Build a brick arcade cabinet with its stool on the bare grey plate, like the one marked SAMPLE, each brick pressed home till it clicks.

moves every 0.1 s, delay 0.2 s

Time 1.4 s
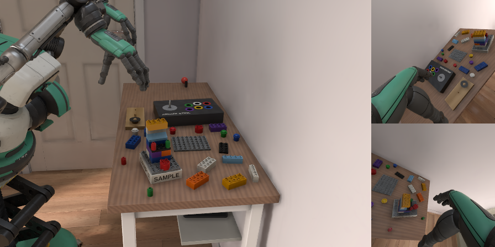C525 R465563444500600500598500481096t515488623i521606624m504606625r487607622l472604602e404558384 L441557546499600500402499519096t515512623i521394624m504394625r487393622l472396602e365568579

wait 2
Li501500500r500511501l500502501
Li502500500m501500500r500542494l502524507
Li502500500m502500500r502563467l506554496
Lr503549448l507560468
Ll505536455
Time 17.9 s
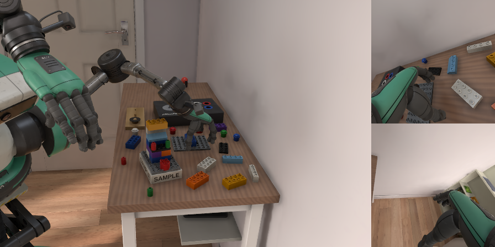C525 R454563373500600500584500446096t515488623i521606624m504606625r487607622l472604602e375558340 L519622470500600500421500439077t515499625i523407625m506407625r490459564l478460558e443574522

L508500474500483500500
L507500478500488500500
L505500485500493500500
L502499492
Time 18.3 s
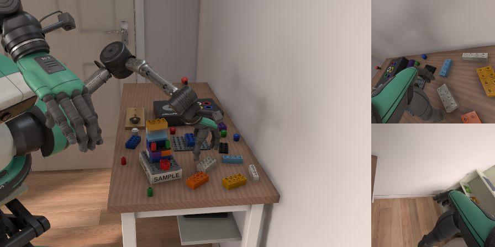C525 R454563373500600500584500446096t515488623i521606624m504606625r487607622l472604602e375558340 L523622458500600501438500421077t515499625i523407625m506407625r490459566l478461560e450564504

hold
hold
L500500501
hold
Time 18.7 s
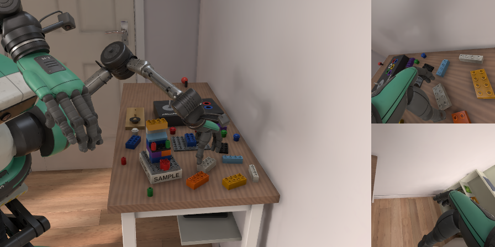C525 R454563373500600500584500446096t515488623i521606624m504606625r487607622l472604602e375558340 L524622455500600500442500419077t515499625i523407625m506407625r490459566l478461560e453563498

hold
hold
hold
L500500500
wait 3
L499504501
L498508502499500499500
L498513502
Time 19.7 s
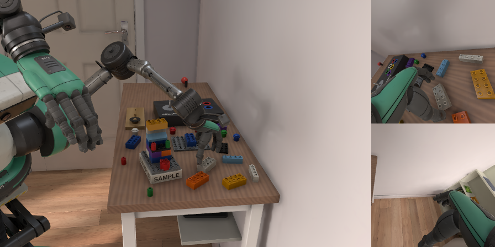C525 R454563373500600500584500446096t515488623i521606624m504606625r487607622l472604602e375558340 L524622455500600500441500419077t515499625i523407625m506407625r490459566l478461560e453563498

L499514501500499500500t500498500i500503500m500503500
L500512500t500496500i500505500m500505500
L500508500t500496500i500505500m500505500
Lt500496500i500505500m500505500
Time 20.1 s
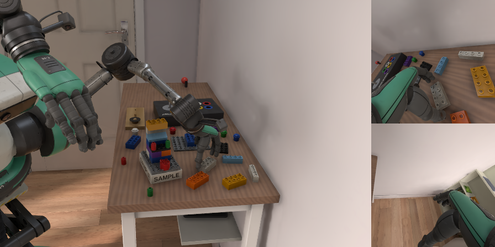C525 R454563373500600500584500446096t515488623i521606624m504606625r487607622l472604602e375558340 L523627455500600500442500419076t515499625i523408625m506407625r490459566l478461560e453564499

Lt500496500i500505500m500505500
Lt500496500i500505500m500505500
L500500500t500496500i500505500m500505500
Lt500501500i500505500m500505500
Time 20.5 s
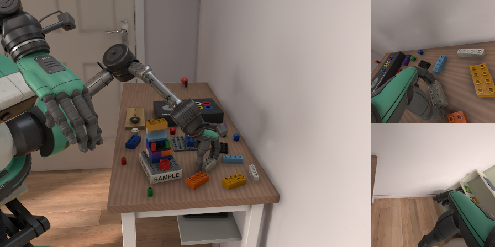C525 R454563373500600500584500446096t515488623i521606624m504606625r487607622l472604602e375558340 L523629455500600500442500419064t515494625i523415625m506414625r490459566l478461560e454565499

Lt500492500
Lt502473497i499511499m500510498r500500498l501499498
Lt503456490i499518497m500517495r500500497
Lt504453488i498522496m499521494r500500497l501499497
Lt504453486i498525495m499524493r500500497
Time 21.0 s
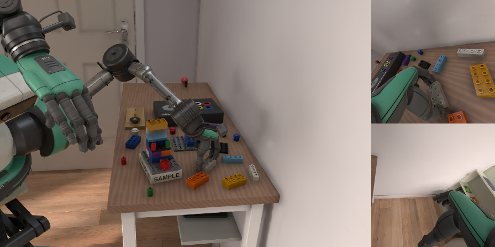C525 R454563373500600500584500446096t515488623i521606624m504606625r487607622l472604602e375558340 L523630455500600500442500419059t515492625i523419625m506418625r490459565l479461559e454565499

L499499500t504453486r500500497l500500498
L499494502r500500497l500500498
L499488505500499500500r500500497l500500498
L499484513500495500500
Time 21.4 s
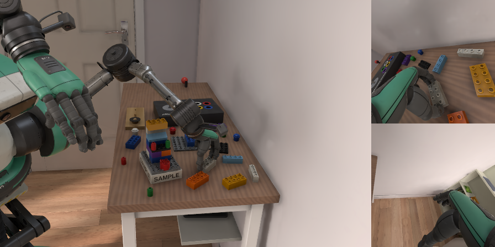C525 R454563373500600500584500446096t515488623i521606624m504606625r487607622l472604602e375558340 L523630455500600500442500419057t515490625i523418625m506418625r490459561l479460556e454565499

L498484521500490500500r500499497l500499498
L498486527499485500500
L498490530500483500500
L497492531500482500500r500499499l500499498
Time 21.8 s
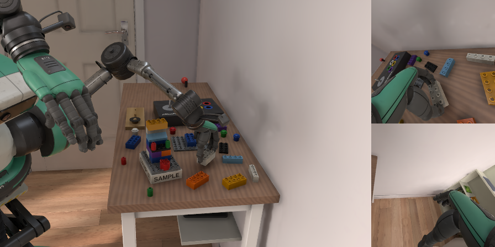C525 R454563373500600500584500446096t515488623i521606624m504606625r487607622l472604602e375558340 L523624461500600500448500415057t515490625i523418625m506418625r490459558l479460553e452564501

L497492530500481500500
L497493531501481501500
L498493531501482501500
L498494531500482500500
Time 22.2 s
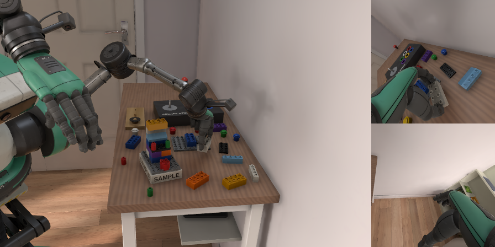C525 R454563373500600500584500446096t515488623i521606624m504606625r487607622l472604602e375558340 L522620473501600499472499404057t515490625i523418625m506418625r490458556l478458551e450564505

L497496530500482500500
L497500527500484500500e497497500
L498504522501486500500e497494496
L499507514501491500500e499497498
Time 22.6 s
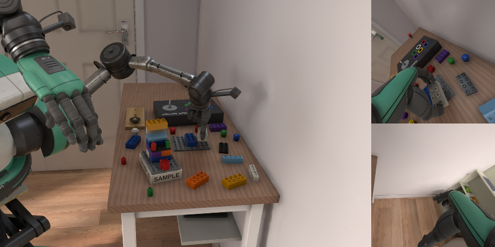C525 R454563373500600500584500446096t515488623i521606624m504606625r487607622l472604602e375558340 L521618487500600499499499400057t515490625i523418625m506418625r490458556l478458551e449566508

L499508507
L499506503
hold
hold
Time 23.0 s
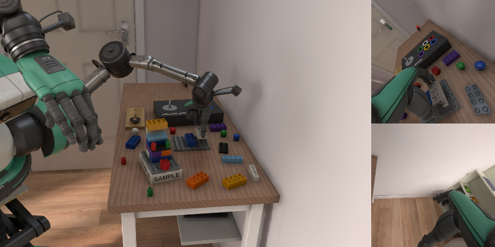C525 R454563373500600500584500446096t515488623i521606624m504606625r487607622l472604602e375558340 L520620493500600500513500401057t515490625i523418625m506418625r490458556l478458551e448564508

hold
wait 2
L499503501500499500500
L497508502500498500500
L497511502
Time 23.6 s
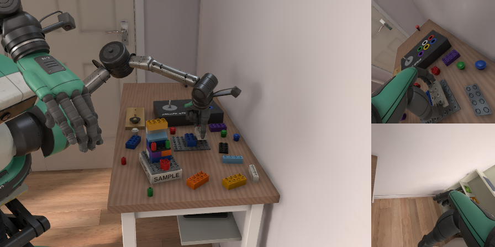C525 R454563373500600500584500446096t515488623i521606624m504606625r487607622l472604602e375558340 L520621494500600500513500401057t515490625i523418625m506418625r490458556l478458551e449565508

L498510501
L498508500
L499505500
L500503500t502453486r499499499
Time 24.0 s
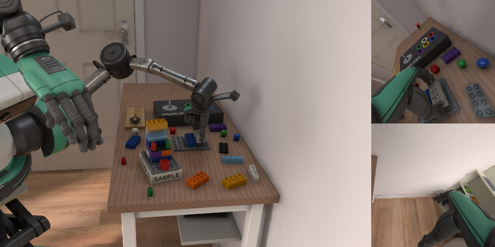C525 R454563373500600500584500446096t515488623i521606624m504606625r487607622l472604602e375558340 L519625494500600500515500401057t515490625i523418625m506418625r490458556l478458551e449566509

L500504500
L500505500
L499507500
L500510500
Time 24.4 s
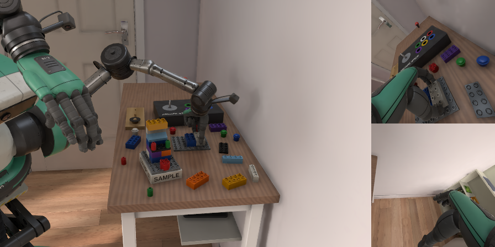C525 R454563373500600500584500446096t515488623i521606624m504606625r487607622l472604602e375558340 L519627494500600500515500401057t514490625i523419625m506418625r490457556l478458551e449566509

L500513501
L500515501500500501500
L500517500t505453486
L500515500
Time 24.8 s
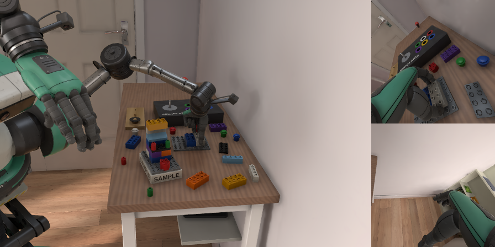C525 R453563373500600500584500446096t515488623i521606624m504606625r487607622l472604602e375558340 L519628494501600500515500401057t514490624i523419625m506418625r490457556l478458551e449567510

hold
hold
L500510501t503464492i499519497m500518496
L500506501t501487499i500506499m500506499
L500503500t500501500i500499500m500499500
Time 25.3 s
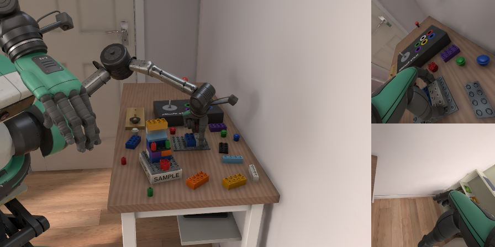C525 R453563373500600500584500446096t515488623i521606624m504606625r487607622l472604602e375558340 L519628494502600501515500401057t515490624i523419625m506418625r490457556l478458551e449567510

L500500500t500501500i500499500
L500499500t500501500i500499500m500499500
L500498499t500501500i500498500m500498500
L500493498t500505499i500495500m500495500r500501501l500501501
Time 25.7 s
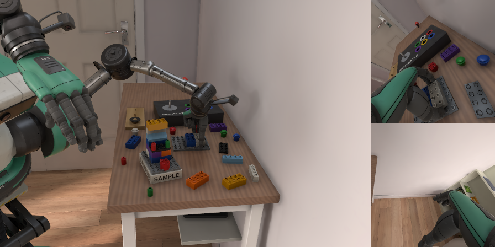C525 R454563373500600500584500446096t515488623i521606624m504606625r487607622l472604602e375558340 L519628494500600500515500401061t515493624i524417625m507417625r490457556l478458551e449567510

L500487496t500504500i500494500m500493500r500501502
L499483490500503500500t500507500i500490500m500490500r500502506l501502505
L498482483500507500500t500504500i500494500m500494500r500501504l501501504
L497484474500511500500t500501500i500498500m500499500l501502504
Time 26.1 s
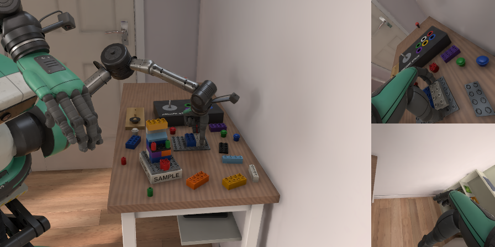C525 R454563373500600500584500446096t515488623i521606624m504606625r487607622l472604602e375558340 L519625493500600500515500401070t515497624i524412625m507412625r490458557l478459551e449566509

L498488467500515500500r501502503l501501503
L498494464500517500500r501502503
L497497463500518500500r500501503
L497499462500518500500l500500502
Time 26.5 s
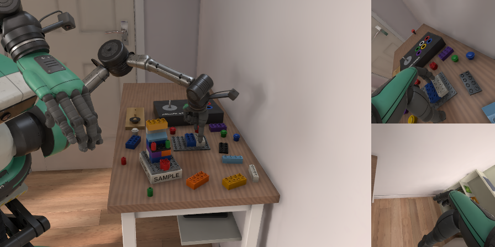C525 R454563373500600500584500446096t515488623i521606624m504606625r487607622l472604602e375558340 L518619483500600500499500400078t515500624i524407625m507407625r490460562l479461557e448562505

L497499462500518500500
L497499462499518500500r500499501
L497499462499518500500r500499501e504499490
L497499462500518500500r500499501e507503491
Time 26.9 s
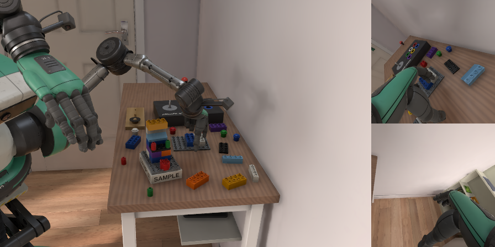C525 R454563373500600500584500446096t515488623i521606624m504606625r487607622l472604602e375558340 L517618467500600501473501404078t514500624i524407625m507407625r490461565l479461559e449560500

L497500462500518500500e507503490
L498501462499518500500e509505491
L498502464499517500500e509506491
L497506470499514501500e510508493
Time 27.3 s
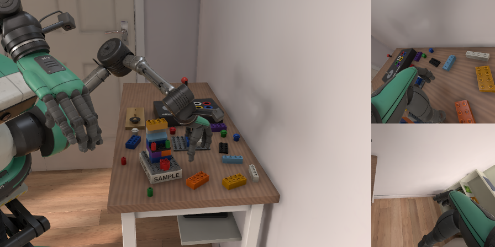C525 R454563373500600500584500446096t515488623i521606624m504606625r487607622l472604602e375558340 L516618450500600501448501414078t514500624i524407625m507407625r490460566l479461559e451560496

L498509477500511500500e510510495
L499511486500507500500e507508498
L499511493
hold
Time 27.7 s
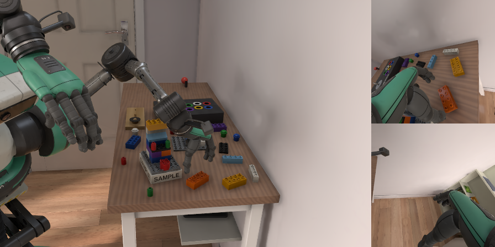C525 R454563373500600500584500446096t515488623i521606624m504606625r487607622l472604602e375557340 L515620437500600501431500427078t515500624i524407625m507407625r490460566l479461559e455563492

L500501500
hold
hold
L500504501
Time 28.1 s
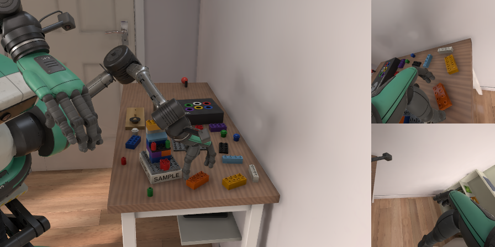C525 R454563373500600500584500446096t515488623i521606624m504606625r487607622l472604602e375558340 L515623435500600500429500429078t514500624i524407625m507407625r490460566l479461559e456564491

L500509501499500499500
L500513501
L499514500t500495500i500504500m500503500
L499512500500499500500t500493500i500506500m500505500
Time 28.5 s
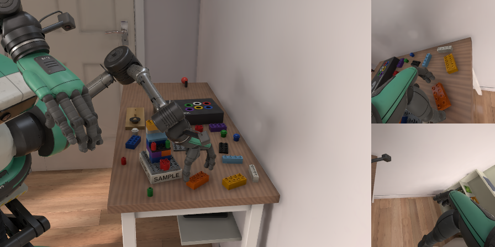C525 R454563373500600500584500446096t515488623i521606624m504606625r487607622l472604602e375558340 L515626435501600500429500429078t514500624i524407625m507407625r490460566l479461559e457565492

L500508500t500493500i500506500m500505500
Lt500494500i500506500m500505500
Lt500494500i500506500m500505500
Lt500495500i500506500m500505500
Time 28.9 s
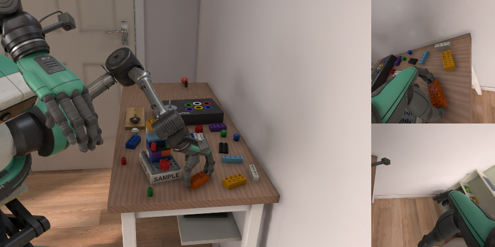C525 R454563373500600500584500446096t515488623i521606624m504606625r487607622l472604602e375558340 L515630435500600500430500429065t515493624i524413625m507412625r490460566l479461559e458566492

Lt500500501i500501500m500501500
Lt501482499i499508500m500507499r500500499l500499499
Lt503464493i499516498m499515497r500500497l501499498
Lt505452486i498523497m499522495l501500497
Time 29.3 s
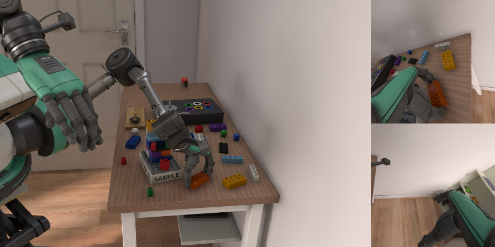C525 R454563373500600500584500446096t515488623i521606624m504606625r487607622l472604602e375558340 L515630435501600500430500429061t514492624i524416625m507415625r490460566l479461559e458566492

Lt504455486i498524496r500500497l501500497
Lt504454486i498526496m499524494r500500497
Lr500500497l500500498
Lr500500497l500500498
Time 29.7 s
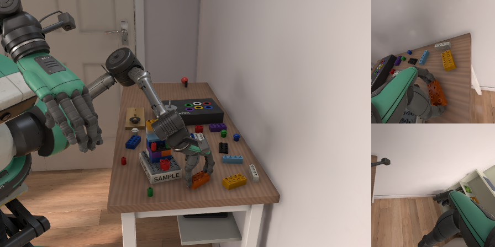C525 R454563373500600500584500446096t515488623i521606624m504606625r487607622l472604602e375558340 L515630435501600500430500429057t515488624i524416625m506416625r490460562l479461556e458566492

R498493501e500496501 L499493500e497493500
R497483502499500499500e500489502 L498483501t504454485m500523494r500499497l500499498e493481499
R495474503e498480504 L498473501499500499500e490470497
R495471503e497476505 L498470501e490467496
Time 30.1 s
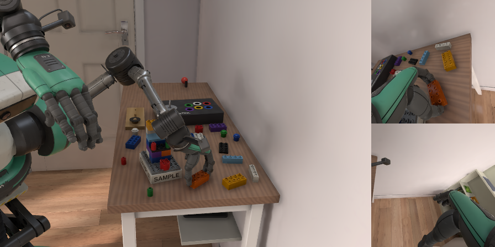C525 R454561373500600500584500446096t515488623i521606624m504606625r487607622l472604602e376557340 L515628435500600500430500429057t515488625i524417625m506416625r490460559l479461554e457565492

R498473501e496476505 L499472501r499499499l500499499e492468495
R501477500e496476504 L500477500e493470495
R502478499e495476504 L500479500e493472495
R501480499e495477504 L500480499r500499499l500499499e494474494
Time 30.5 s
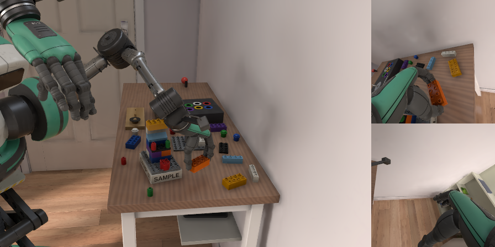C525 R452549374501600499584499446096t515488623i521606624m504606625r487607622l472604602e374547343 L515615436501600499430500429057t515488625i524417625m506416625r490459557l478459552e453552490

R501481499e496479503 L500481500e495476494
R502483499e497480503 L501483500e496477494
R503487499501500500500e496481501 L501488499e497479494
R503495498e498488499 L501495499501500501500e499486493
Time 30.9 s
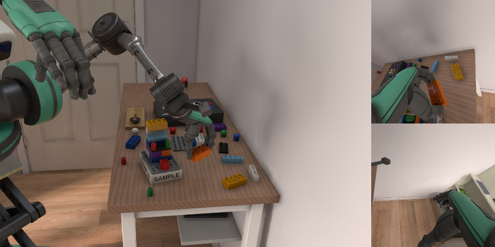C525 R453540374501600499584499446096t515488623i521606624m504606625r487607622l472604602e372537345 L515607436501600499430500429057t515488625i524417625m506416625r490458556l478458551e451540488

R502501498 L501501499
R502503498500500501500
hold
L500497501
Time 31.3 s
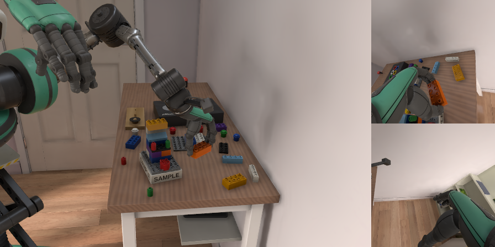C525 R454539373501600500584500446096t515488623i521606624m504606625r487607622l472604602e371532345 L515606435500600500430500429057t515488625i524417625m506416625r490458556l478458551e450534485

hold
L498498503
L498500506e501503509
L498503514500502500500e502507521
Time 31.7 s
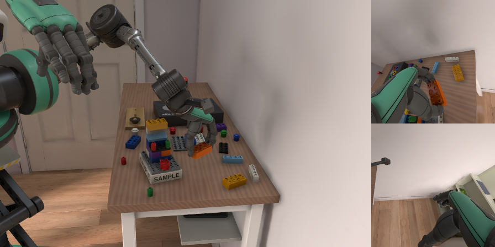C525 R454538373500600500584500446096t515488623i521606624m504606625r487607622l472604602e372533345 L515605436500600500430500429057t515488625i524417625m506416625r490458556l478458551e450534485

L496505523500506500500e502513536
L495505527500509500500e499515543
L494505528500511500500
L495504522500509500500
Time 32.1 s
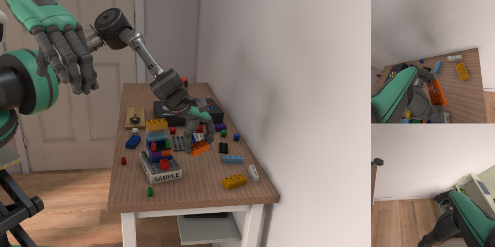C525 R454538373500600500584500446096t515488623i521606624m504606625r487607622l472604602e372532345 L514607443500600500426500433057t515488625i524417625m506416625r490458556l478458551e451537494

L497503513500505500500
L498501507
hold
hold
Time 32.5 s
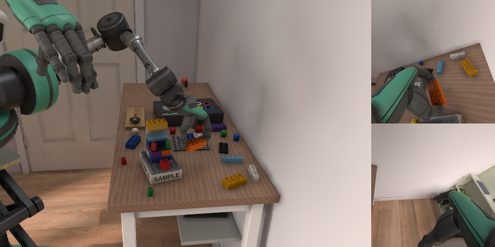C525 R454538373500600500584500446096t515488623i521606624m504606625r487607622l472604602e372533345 L512609451500600499419500441057t515488625i524417625m506416625r490458556l478458551e449542507

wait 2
L500500500
B505500500
B514500500
B522500500
